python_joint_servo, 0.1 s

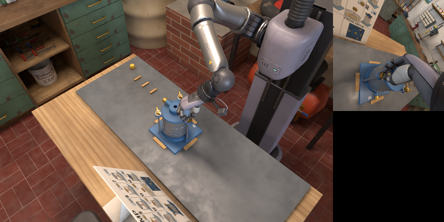R joints 126 22 57 99 -94 -84 115, 528 -63 1037, 0 0 -100, 71 -70 0, 3, tips 7 34 103, 19 47 105, 6 51 105, -8 36 49. Torso joints 781. Base. Camera 937 292 1755, -41 -47 -78, -73 68 -3
arm.servo_j([2.192, 0.376, 1.003, 1.730, -1.638, -1.463, 2.009])
arm.gripper.move(0.003)
arm.move_thumb(0.007, 0.034, 0.103)
arm.move_index(0.019, 0.047, 0.105)
arm.move_middle(0.006, 0.051, 0.105)
arm.move_ring(-0.008, 0.036, 0.049)
torso.move(0.781)
base.move(0.000, 0.000, 0.000)

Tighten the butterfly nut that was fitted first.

arm.servo_j([2.187, 0.372, 1.001, 1.729, -1.639, -1.462, 2.014])
arm.gripper.move(0.007)
arm.move_thumb(0.007, 0.031, 0.103)
arm.move_index(0.019, 0.049, 0.105)
arm.move_middle(0.006, 0.054, 0.106)
arm.move_ring(-0.008, 0.036, 0.047)
